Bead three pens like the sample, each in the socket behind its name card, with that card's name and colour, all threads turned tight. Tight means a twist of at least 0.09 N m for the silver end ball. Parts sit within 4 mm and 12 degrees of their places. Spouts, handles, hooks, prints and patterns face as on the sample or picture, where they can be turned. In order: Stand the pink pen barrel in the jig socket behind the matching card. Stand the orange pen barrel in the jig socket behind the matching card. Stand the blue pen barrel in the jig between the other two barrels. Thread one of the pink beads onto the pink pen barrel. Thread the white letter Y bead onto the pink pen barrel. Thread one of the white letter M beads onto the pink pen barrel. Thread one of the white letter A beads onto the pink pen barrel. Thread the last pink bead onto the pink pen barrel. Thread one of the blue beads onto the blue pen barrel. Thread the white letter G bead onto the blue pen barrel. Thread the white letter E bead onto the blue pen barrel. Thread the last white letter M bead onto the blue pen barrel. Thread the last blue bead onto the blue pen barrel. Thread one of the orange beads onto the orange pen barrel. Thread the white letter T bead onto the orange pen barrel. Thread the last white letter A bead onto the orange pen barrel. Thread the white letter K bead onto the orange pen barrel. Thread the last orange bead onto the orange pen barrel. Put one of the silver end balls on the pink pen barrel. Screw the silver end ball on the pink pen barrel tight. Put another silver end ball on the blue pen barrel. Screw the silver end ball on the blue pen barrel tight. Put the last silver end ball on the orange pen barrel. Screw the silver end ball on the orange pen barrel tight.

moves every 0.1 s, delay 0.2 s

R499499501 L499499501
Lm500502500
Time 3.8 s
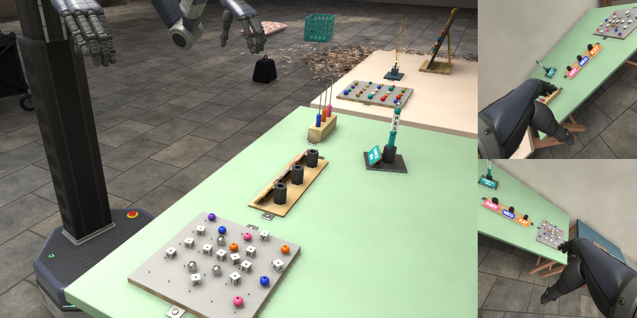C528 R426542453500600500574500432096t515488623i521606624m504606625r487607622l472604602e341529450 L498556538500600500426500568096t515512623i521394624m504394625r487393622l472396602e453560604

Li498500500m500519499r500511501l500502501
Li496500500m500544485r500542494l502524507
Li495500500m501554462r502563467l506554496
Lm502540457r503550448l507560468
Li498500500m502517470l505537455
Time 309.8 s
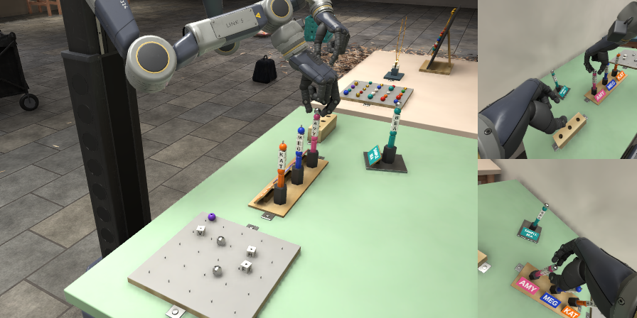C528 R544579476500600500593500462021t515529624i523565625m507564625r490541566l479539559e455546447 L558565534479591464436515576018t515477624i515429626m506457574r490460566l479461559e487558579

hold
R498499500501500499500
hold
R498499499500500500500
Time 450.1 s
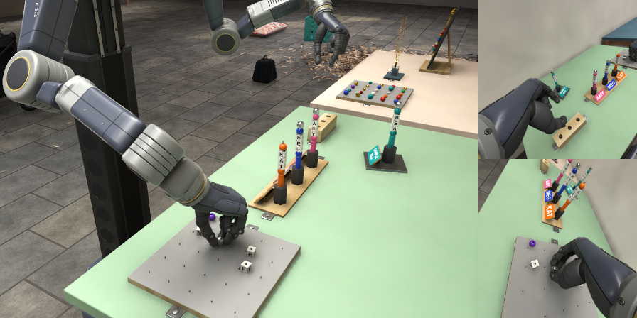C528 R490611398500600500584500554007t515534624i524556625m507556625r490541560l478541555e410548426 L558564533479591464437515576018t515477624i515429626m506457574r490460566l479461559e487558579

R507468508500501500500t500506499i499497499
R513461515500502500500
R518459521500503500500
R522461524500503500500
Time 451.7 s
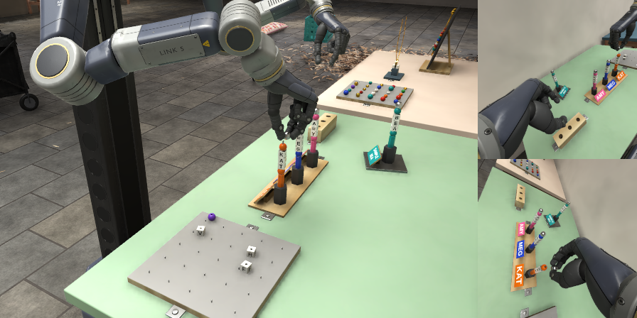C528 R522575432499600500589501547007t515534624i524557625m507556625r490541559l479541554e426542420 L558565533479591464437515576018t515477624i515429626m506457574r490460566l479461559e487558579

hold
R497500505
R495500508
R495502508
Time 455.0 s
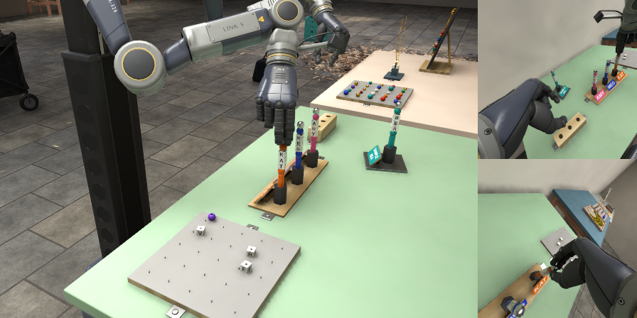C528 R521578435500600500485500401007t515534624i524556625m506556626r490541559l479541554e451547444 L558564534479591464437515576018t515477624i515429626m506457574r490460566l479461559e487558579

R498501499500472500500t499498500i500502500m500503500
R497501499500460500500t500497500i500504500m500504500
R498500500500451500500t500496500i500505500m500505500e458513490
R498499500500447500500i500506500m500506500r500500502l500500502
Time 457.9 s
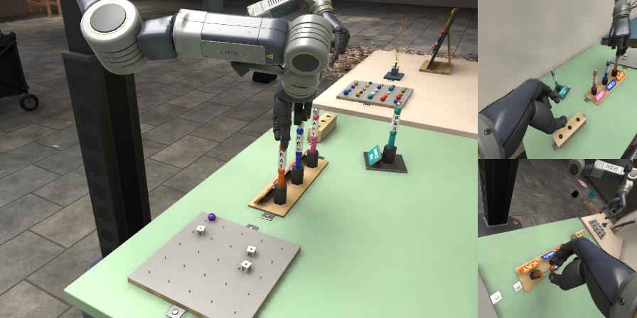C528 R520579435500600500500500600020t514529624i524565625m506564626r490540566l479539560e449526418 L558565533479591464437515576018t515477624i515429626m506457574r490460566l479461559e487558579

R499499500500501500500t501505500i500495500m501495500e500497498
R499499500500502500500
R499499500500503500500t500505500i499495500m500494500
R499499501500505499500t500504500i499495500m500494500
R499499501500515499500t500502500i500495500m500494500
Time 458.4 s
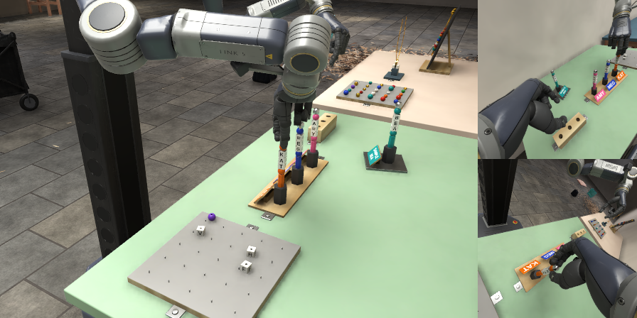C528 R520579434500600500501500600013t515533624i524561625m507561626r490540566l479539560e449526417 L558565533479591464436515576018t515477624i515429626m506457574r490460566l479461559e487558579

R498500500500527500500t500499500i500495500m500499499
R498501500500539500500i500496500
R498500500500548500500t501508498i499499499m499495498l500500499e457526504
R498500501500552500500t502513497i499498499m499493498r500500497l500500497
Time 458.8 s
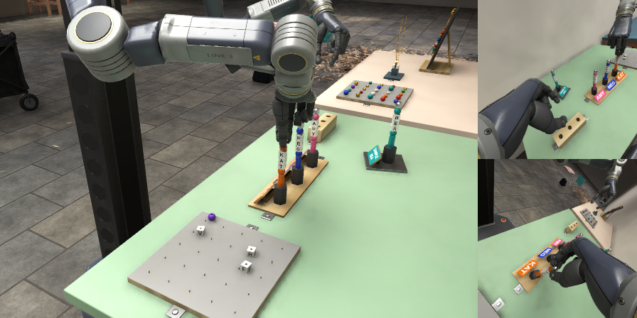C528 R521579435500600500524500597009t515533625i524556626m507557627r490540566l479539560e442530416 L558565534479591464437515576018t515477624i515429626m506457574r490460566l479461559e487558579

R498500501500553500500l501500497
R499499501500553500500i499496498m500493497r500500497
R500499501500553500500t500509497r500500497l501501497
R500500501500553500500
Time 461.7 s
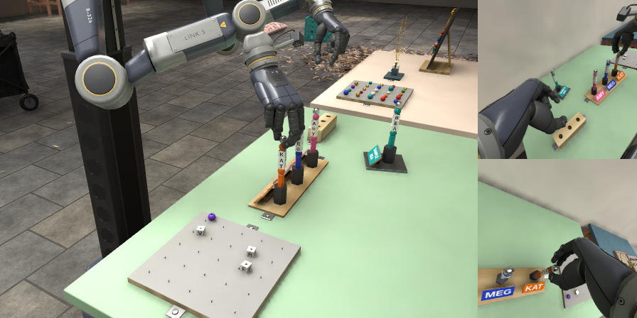C528 R521579435500600500559500419021t515529624i524564625m507565626r490542560l479540554e434552439 L558565534479591464437515576018t515477624i515429626m506457574r490460566l479461559e487558579

R499499499500447500500t500501500r500500502
R499499499500447499500m500499500r500500502l500500502e488484472
R499500499501447500500
R498500498501447500500r500500501l501500502
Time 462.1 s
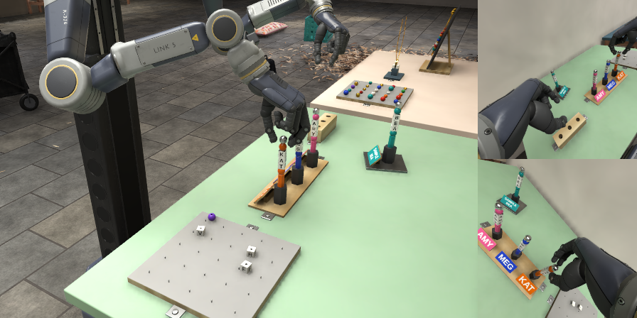C528 R520579435500600499600500496021t515529624i524564625m506565626r490541565l478540557e420550430 L558564534479591464437515576018t515477624i515429626m506457574r490460566l479461559e487558579

R499499499501446500500r500500501
R500499499501446500500
R500498500501446500500l500500501
R500498500500446500500
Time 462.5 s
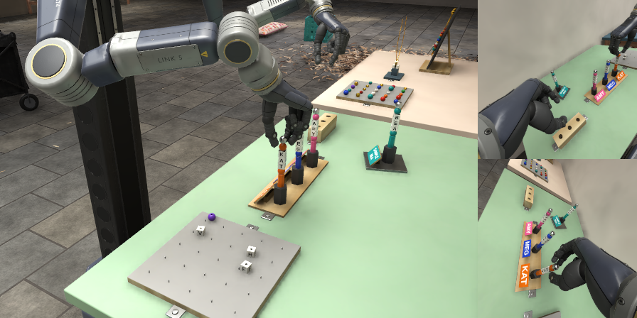C528 R520579435500600499579501561020t515529624i524564625m507564625r490541566l479540558e424542420 L558564533479591464437515576018t515477624i515429626m506457574r490460566l479461559e487558579

R500498501500451499500
R500498501501460499500
R499499500500473500500
R499499500500488500500
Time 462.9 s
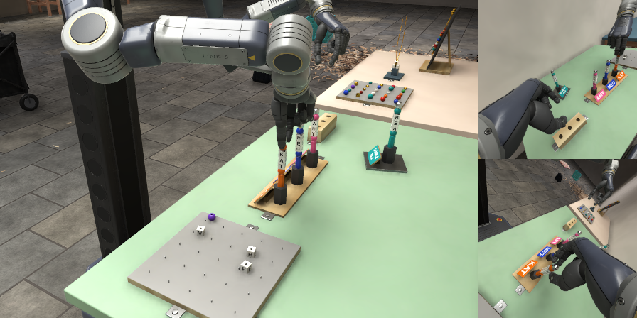C528 R521579435500600500516500599020t515529624i524564625m507564625r490541566l478540559e442530416 L558565533479591464437515576018t515477624i515429626m506457574r490460566l479461559e487558579

hold
hold
R498500500500501500500t500503500i500496500m500495500
R499500500500502500500t500504500
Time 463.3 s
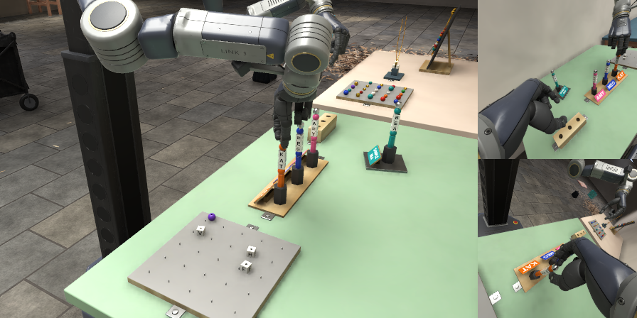C528 R521579435500600500499500600020t515529624i524564625m507564625r490541566l478540559e450526417 L558564534479591464437515576018t515477624i515429626m506457574r490460566l479461559e487558579

R499500500499503500500i500495500m500494500
R499499500499505500500t500503500i500495500m500494500
R498499501500515500500t500503500i500495500m500494500e485506495
R498499500500527500500t500499500i500495500m500497499
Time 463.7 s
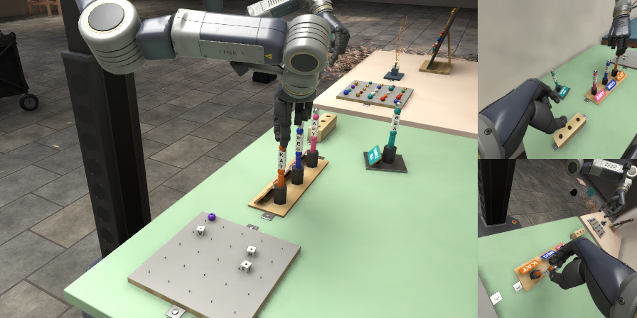C528 R521579435500600500504500600010t515533624i524559625m507558626r490541566l478540559e448527417 L558565533479591464437515576018t515477624i515429626m506457574r490460566l479461559e487558579

R497500500500540500500t499500500i499498500
R498500500500549499500t500506498i499499499m499497498r500500499
R498500500500552499500t502511497i499498499m499495498r500500497l500500498e457527510
R498500501500553500500l501500497
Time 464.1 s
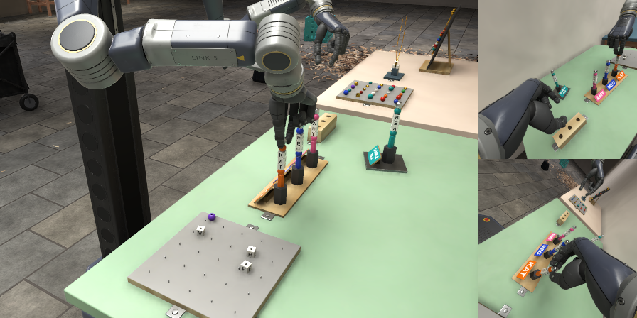C528 R520579435500600500548501588009t514531624i524556626m507556626r490541566l478540559e438532415 L558565533479591464437515576018t515477624i515429626m506457574r490460566l479461559e487558579

R499499502500553500500t502508498i499496499r500500497
R500499502500553500500m500495498r500500497l501501498
R500499501500553500500t500507498r500500497l500500498
R499500501500553500500i499496498r500500497l500500498
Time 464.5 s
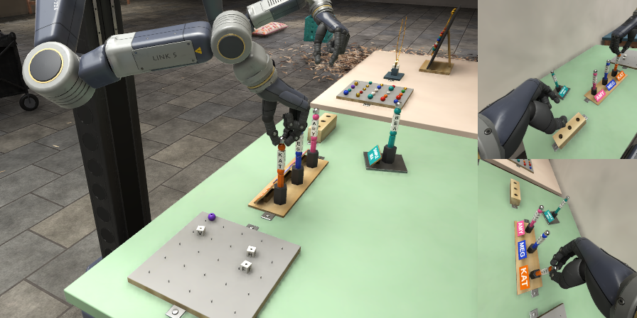C528 R520579435500600500596500528007t516534624i524557626m506555625r490540563l479540556e422544422 L558564533479591464437515576018t515477624i515429626m506457574r490460566l479461559e487558579

R499500500500553500500
R499500500500554500500r500501497l500501498e525507517
R499500500499554501500
R499500500499554501500
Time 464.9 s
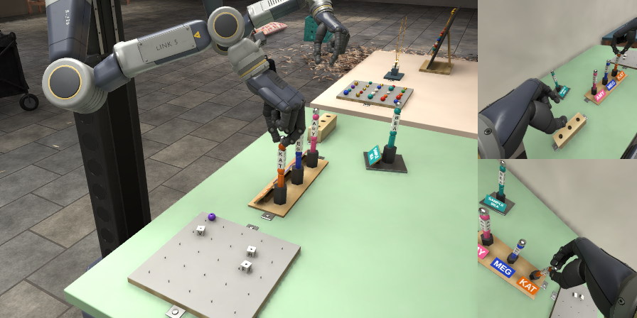C528 R520579435500600501588500452007t515534624i524556625m506555625r490540559l479540554e422553434 L558565533479591464437515576018t515477624i515429626m506457574r490460566l479461559e487558579

R500500500499554501500r500501498l500501498e547488508
R500500500500552501500
R499499501500544501500
R498499501500534500500r499501499
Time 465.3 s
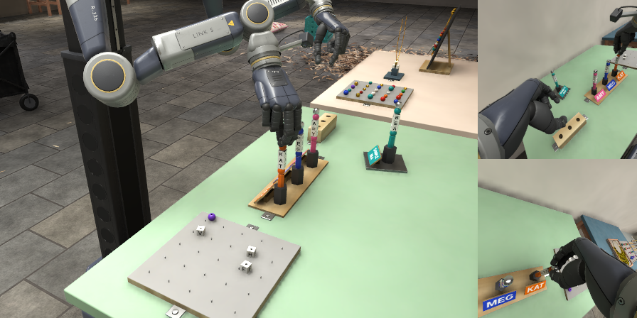C528 R521579435501600500526500404007t515534624i523556625m506555625r490542557l478541552e438551439 L558564533479591464437515576018t515477624i515429626m506457574r490460566l479461559e487558579

R499499500500519500500
R499499500500507500500
hold
hold
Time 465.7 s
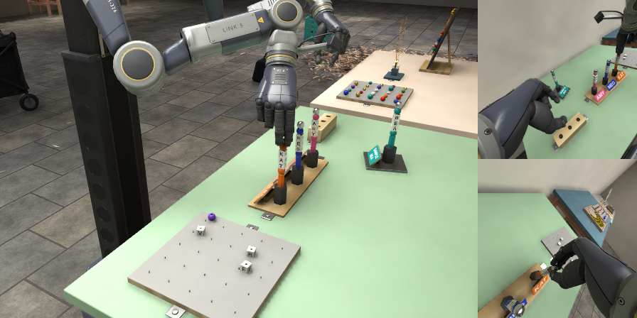C528 R521579435500600500485500401007t515534624i523556625m506555625r490543556l478542551e451547444 L558565534479591464437515576018t515477624i515429626m506457574r490460566l479461559e487558579

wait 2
R499499500500499500500t499504499i500498499m500498499
R498499500500496500500t500499500i500500501m500499500
R498499500500486500500t500498500i500502500m500502500
R498500500500475500500t500497500i500503500m500503500e481506489
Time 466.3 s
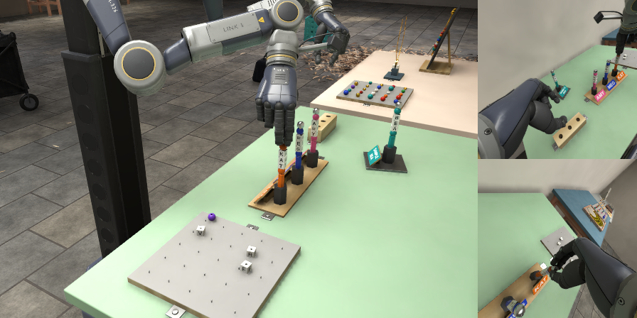C528 R521579435500600500485500401007t515534624i524556625m506555625r490543556l478542551e451547444 L558565534479591464437515576018t515477624i515429626m506457574r490460566l479461559e487558579

R498500499500464500500t500497500i500504500m500504500
R498500499500457500500t500496500i500505500m500508500r500499502l500499501
R498500500500454500500t500499500i500504500r500498506l501497503
R498499501500453500500i500503500r500499505l500499504e461507492
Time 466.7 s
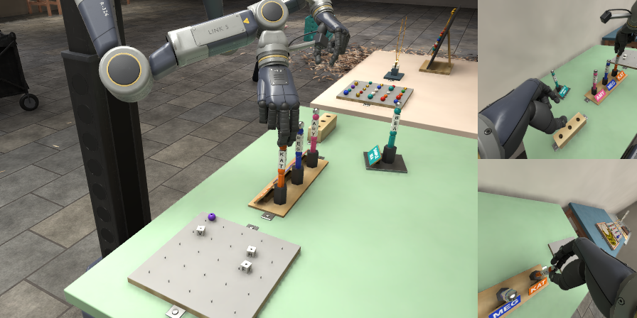C528 R521579435500600500520500402014t515530624i524560625m506558626r490543556l478542551e443550440 L558565534479591464437515576018t515477624i515429626m506457574r490460566l479461559e487558579

R498499500500452500500l500499503
R498500500500452500500r500500502l500501504e471500488
R499500500500452500500r500500502
R499499499500453500500r500500502
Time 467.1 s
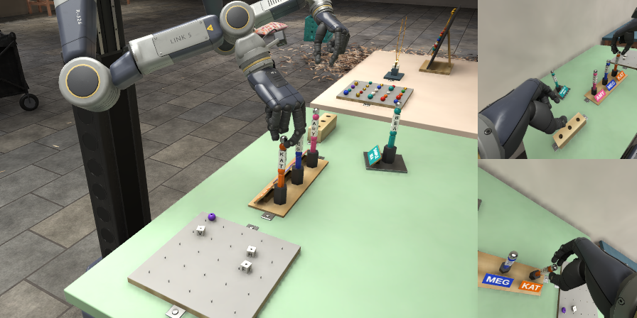C528 R520579435499600500579500438020t515529624i524564625m506565626r490541561l478540555e426553436 L558564534479591464437515576018t515477624i515429626m506457574r490460566l479461559e487558579

R498499498500453500500r500500502l501500501
R498500498501452500500r500500502e501476469
R499500499501452500500r500500502l500499501
R499499499501453500500l500499501
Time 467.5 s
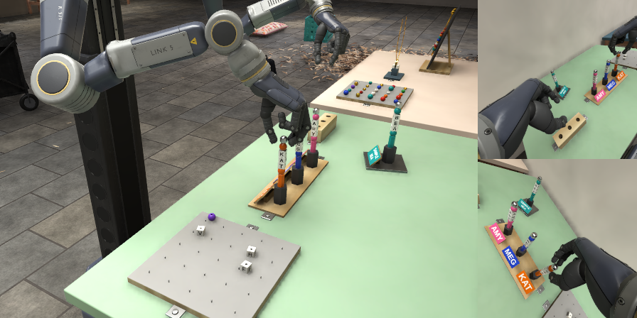C528 R520579435499600499599501513020t515529624i524564625m506565626r490541564l478540558e420546424 L558564533479591464437515576018t515477624i515429626m506457574r490460566l479461559e487558579

R500499500501452500500r500499501
R500499500500452500500l501500501
R500499500500452500500l501500501
R499498501500453500500
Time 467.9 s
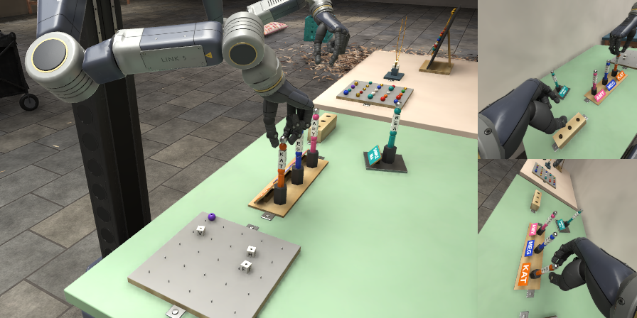C528 R520579435500600500573501569020t515529624i524564625m506565626r490541565l478539559e427538417 L558564533479591464437515576018t515477624i515429626m506457574r490460566l479461559e487558579

R499498501501460500500
R500499501500470499500
R499499500500483499500
hold
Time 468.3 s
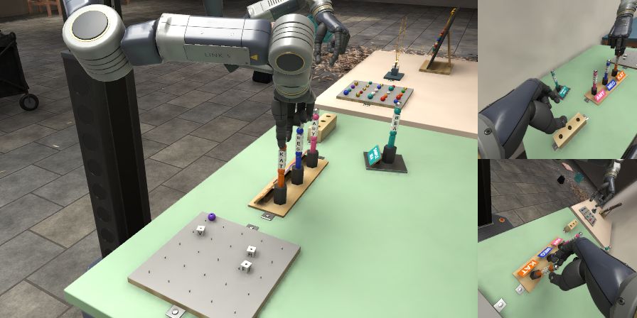C528 R520579435500600500509500600020t515529624i524564625m506565626r490540566l479539560e448526416 L558565533479591464437515576018t515477624i515429626m506457574r490460566l479461559e487558579

hold
hold
R499500501500501500500t500503500i500495500m500495500
R499500501500502500500t500504500e500498498
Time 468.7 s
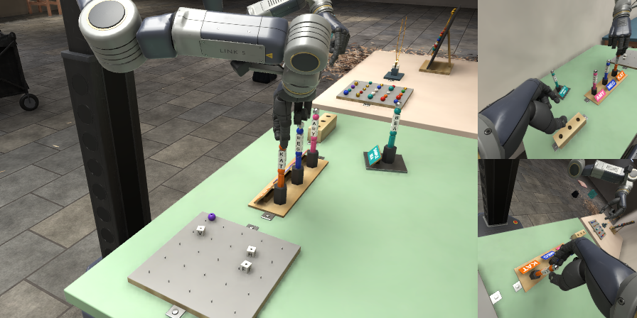C528 R520579435500600500499500600020t515529624i524564625m506565626r490540566l479539560e449525417 L558564534479591464437515576018t515477624i515429626m506457574r490460566l479461559e487558579

R499500500500503500500t500504500i500494500m500494500
R499499500500505500500t500504501i500494500m500494500
R499499500500515500500i500494500m500494500
R498500500500527500500t500499500i500494500m500494500
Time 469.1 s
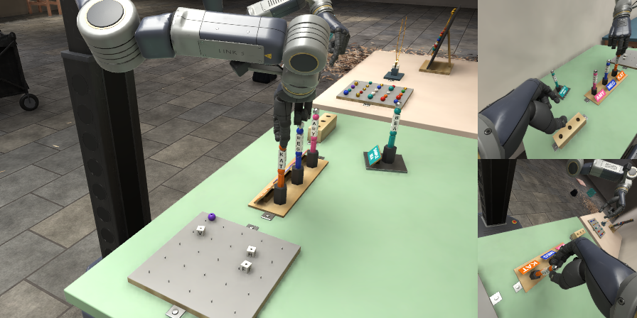C528 R521579435500600500502500600012t515533624i524559626m506560626r490540566l479539560e448525416 L558565533479591464436515576018t515477624i515429626m506457574r490460566l479461559e487558579

R497500500500539500500t500505498i499498499m500498498
R498500500499548500500t501510497i499498499m500497498r500500499l500500499e456525502
R498500500500553500500t502514496i499498498m500497497r500500497l500500497
R499500501500553499500t502511497i499496498m499495498l501500497
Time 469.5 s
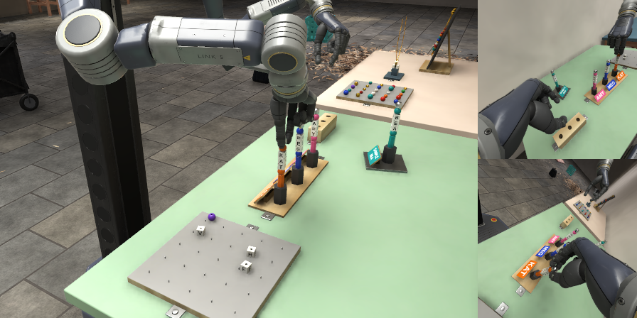C528 R520579435500600500538500592008t515532625i524554626m506556626r490540566l479539560e438532415 L558565534479591464437515576018t515477624i515429626m506457574r490460566l479461559e487558579

R499500502500553500500i499495498r500500497
R499499502500553500500r500500497l501501498
R500499501500553500500l500500498
R500499501500553500500r500500497l500500498e505519527
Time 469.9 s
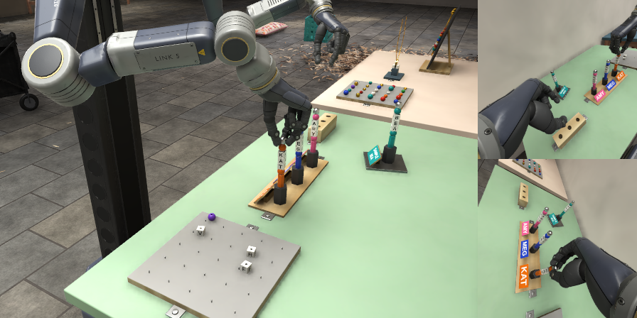C528 R520579435500600500593501538006t515535624i524556626m506557626r490540563l479539557e422543421 L558564533479591464437515576018t515477624i515429626m506457574r490460566l479461559e487558579

R499500501500554500500r500501497l500500498
R499500500499554500500e525507518
R499500500499554501500r500501498l500501498
R500500499499554501500
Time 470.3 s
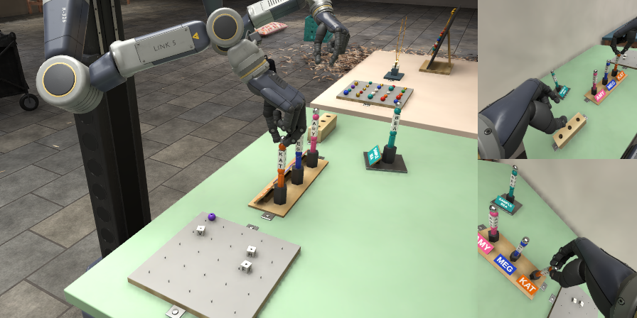C528 R520579435500600501592500461006t515535624i524555626m506556626r490540559l479540554e422552433 L558565533479591464437515576018t515477624i515429626m506457574r490460566l479461559e487558579

R500500500499553501500e547490509
R499500500500552501500t500509497r500501499l500501499
R499499500500545500500
R499499501500534500500
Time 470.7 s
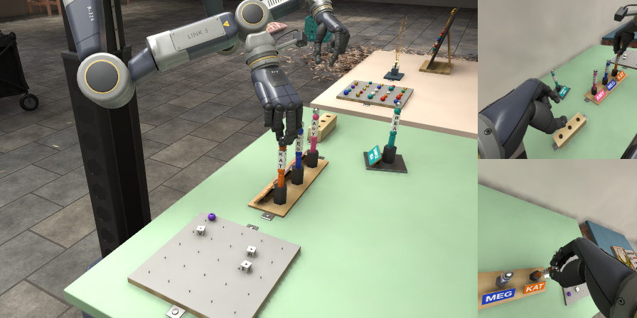C528 R521579435500600500527500404006t515535624i524555626m506556626r490541557l478541552e443549439 L558565533479591464436515576018t515477624i515429626m506457574r490460566l479461559e487558579

R499499500500519501500r499501499
R498499500500507501500
hold
hold
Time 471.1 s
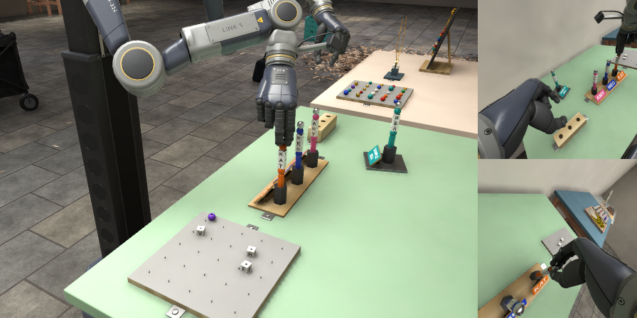C528 R521579435500600500485500401006t515535624i524555625m506556626r490542556l478542551e451546443 L559565534479591464437515576018t515477624i515429626m506457574r490460566l479461559e487558579

R499500500500498500500t501507498i499496499m500496498
R499500500500495500500t500502500i500499500m500499500
R498499500500487500500t500499500i500501500m500501500e490502492
R498499500500476500500t500498500i500502500m500502500
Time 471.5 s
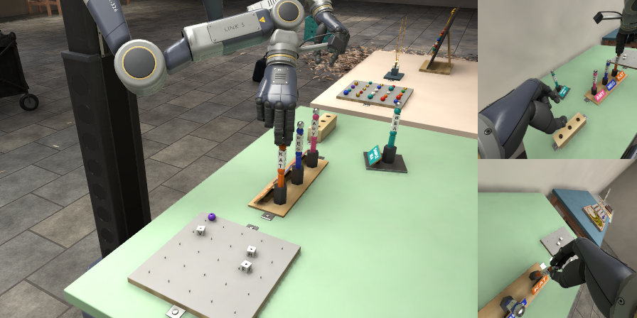C528 R521579435500600500485500401006t515535624i524555626m506556626r489542556l478542551e451546443 L558565534479591464437515576018t515477624i515429626m506457574r490460566l479461559e487558579

R498500499500464499500t500497500i500503500m500503500
R498500499500456500500t500496500i500504500m500504500
R498499500500453500500t500496500i500507500m500506500r500500503l500499501e460509489
R498499500500453500500t500498500r500499504l501497503
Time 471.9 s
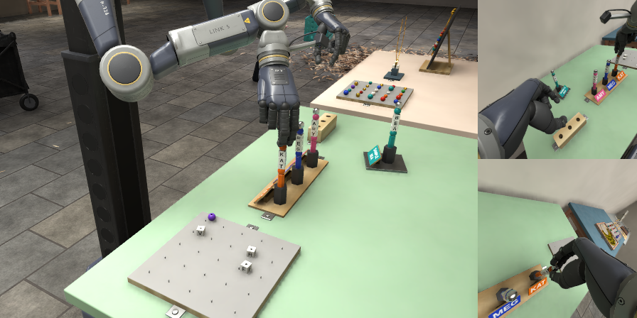C528 R521579435500600500528500404012t515532625i524558626m506559626r489542556l478542551e438551438 L558565534479591464437515576018t515477624i515429626m506457574r490460566l479461559e487558579

R498500500500453500500r500500505l501498505
R499500500500452500500r500500504l501499503e471499488
R499499500500452500500r500500503l500500502
R498499499501453500500l500500502
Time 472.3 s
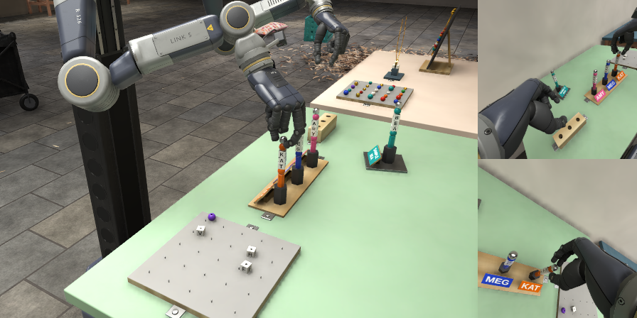C528 R520579435499600500579500438020t515529625i524564626m506564626r490541560l478539555e426552435 L558564534479591464437515576018t515477624i515429626m506457574r490460566l479461559e487558579

R498500499501453500500r500500502e493481471
R499500498500452500500r500500502l501500502
R499500498500452500500l501500502
R500499499501452500500r500499501
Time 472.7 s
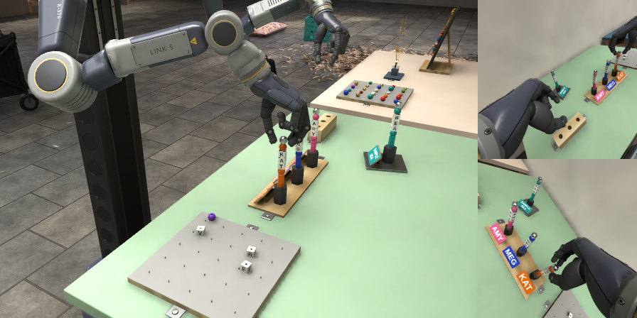C528 R520579435500600500600501505021t515529625i524564626m506564626r490542563l478539557e420547426 L558565533479591464436515576018t515477624i515429626m506457574r490460566l479461559e487558579

R500498500501452500500
R500498500501452500500r500499501
R499499501500452500500
R500499501500454500500
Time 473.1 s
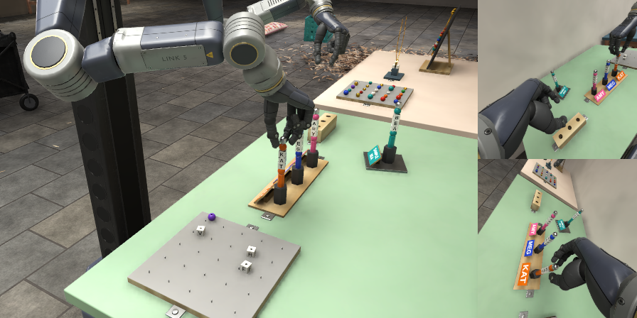C528 R520579435500600499566501575021t515529625i524564626m506564626r490541565l479539559e432534415 L558564533479591464437515576018t515477624i515429626m506457574r490460566l479461559e487558579

R500498501500461500500
R499498501500469499500e532480504
R499499500500482499500
hold
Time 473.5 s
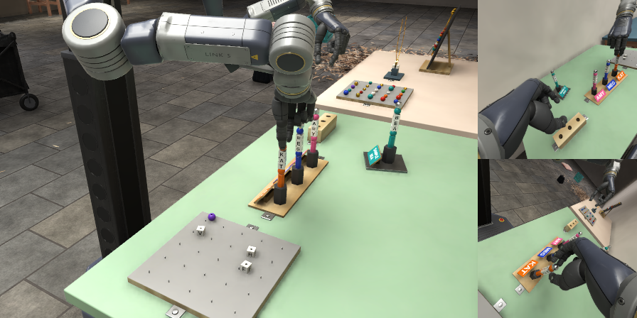C528 R521579435500600500509500600021t515529625i524564626m506564626r490540566l479539559e448525415 L558565533479591464437515576018t515477624i515429626m506457574r490460566l479461559e487558579

R498500500
hold
Rt500505500i500494500m500495500
R499500500500501500500t500506500i500493500m500494500
